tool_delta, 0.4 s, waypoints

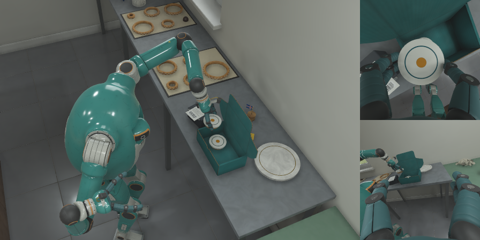R -170 1236 725, 87 11 48, 45 19 -87, 126, tips 0 -75 146, 12 74 147, -12 74 147. L 180 1389 1222, 37 93 -10, -12 -6 -99, 83, tips 0 54 146, 12 -47 147, -12 -45 147. Base. Camera 1548, 1 75 66, 100 -1 0

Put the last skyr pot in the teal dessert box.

R500500500500500500500 L547607541494498531485t500491500i500510500m500507500
